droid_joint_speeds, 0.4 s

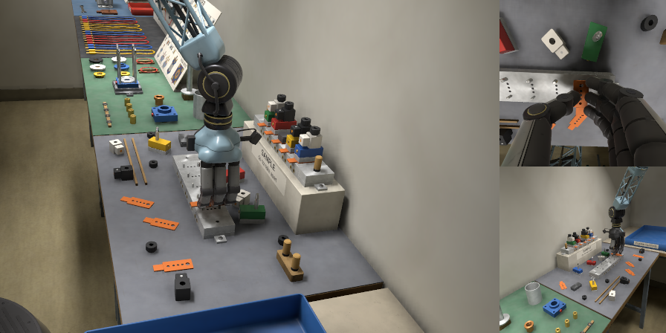R joints 35 43 -9 103 11 35 63, 559 -444 72, 0 0 -100, -40 -92 0, 7, tips 0 -17 176, 30 14 178, 0 14 178, -30 13 178. Torso joints 529. Camera -73 -1199 681, 62 63 -47, 74 -66 9

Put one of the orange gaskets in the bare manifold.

[0.00, 0.03, 0.01, 0.02, 0.01, -0.05, -0.02, 1.00, 0.000, 0.000, 0.000, 0.000, 0.000, 0.000, 0.000, 0.000, 0.000, 0.000, 0.000, 0.000, 0.000]
